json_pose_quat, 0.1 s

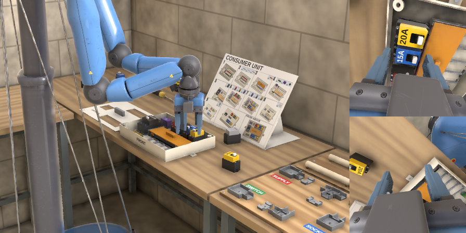R 417 -275 142, 0 0 -100, -98 19 0, 62. L 453 -52 72, 1 0 -100, -86 -51 0, 62. Base. Camera 196 -2025 850, 9 93 -35, 100 -10 0
{"right": {"position": [0.417, -0.275, 0.142], "rotation": [0.001, -0.637, 0.771, -0.001], "gripper": 0.062}, "left": {"position": [0.453, -0.052, 0.072], "rotation": [0.001, 0.868, -0.496, 0.004], "gripper": 0.062}, "base": [0.000, 0.000, 0.000]}

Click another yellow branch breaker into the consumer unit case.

{"right": {"position": [0.416, -0.275, 0.142]}, "left": {"position": [0.454, -0.024, 0.099], "rotation": [0.001, 0.873, -0.488, 0.004]}}
